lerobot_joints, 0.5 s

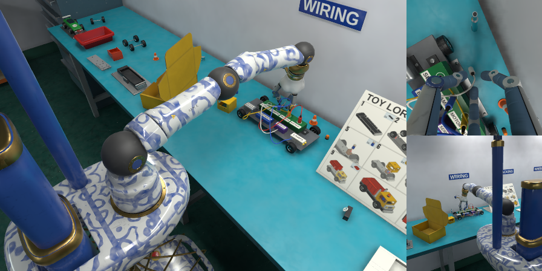R joints -7 77 -42 25 55 79 45, 750 41 60, 12 22 -97, 55 -82 -11, 30, tips 0 -23 147, 20 11 147, -20 11 146. Torso joints 506. Base. Camera -70 -529 790, 42 59 -69, 79 -61 -5
{"j1.pos": -7.1, "j2.pos": 77.4, "j3.pos": -41.7, "j4.pos": 25.4, "j5.pos": 54.6, "j6.pos": 78.7, "j7.pos": 45.1, "grip.pos": 21, "thumb_x.pos": 0.0, "thumb_y.pos": -22.9, "thumb_z.pos": 146.8, "index_x.pos": 19.6, "index_y.pos": 11.5, "index_z.pos": 146.8, "middle_x.pos": -20.1, "middle_y.pos": 11.0, "middle_z.pos": 146.4, "t1.pos": 506.3, "forward.pos": 0.0, "left.pos": 0.0, "turn_left.pos": 0.0}

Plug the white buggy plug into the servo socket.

{"j1.pos": -8.0, "j2.pos": 79.4, "j3.pos": -40.9, "j4.pos": 25.8, "j5.pos": 54.7, "j6.pos": 76.2, "j7.pos": 45.2, "grip.pos": 21, "thumb_x.pos": 0.0, "thumb_y.pos": -23.0, "thumb_z.pos": 146.8, "index_x.pos": 19.8, "index_y.pos": 11.1, "index_z.pos": 147.0, "middle_x.pos": -20.2, "middle_y.pos": 11.0, "middle_z.pos": 146.4, "t1.pos": 506.3, "forward.pos": -0.1, "left.pos": 0.0, "turn_left.pos": 0.0}
